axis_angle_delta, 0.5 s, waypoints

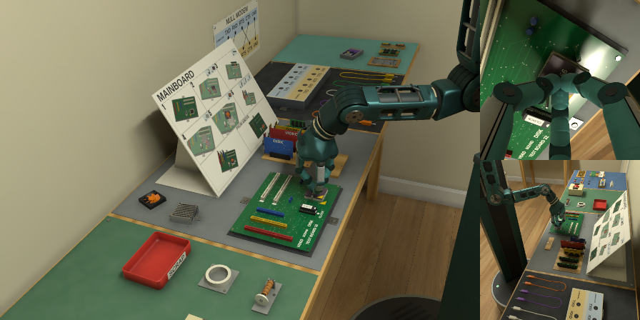R 222 263 38, 0 0 -100, -79 -61 0, 0, tips 0 -8 153, 7 4 153, -6 4 153. Base. Camera -546 805 723, 77 -35 -54, -45 -89 -7

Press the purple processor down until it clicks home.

position: 0.0 -0.1 -1.0; rotation: -0.28 -0.02 0.96 1.5; gripper: 3.9; thumb: 0.0 3.4 -2.7; index: -3.9 -2.2 -4.0; middle: 3.9 -2.3 -4.3
base: 0.0 0.0 0.0
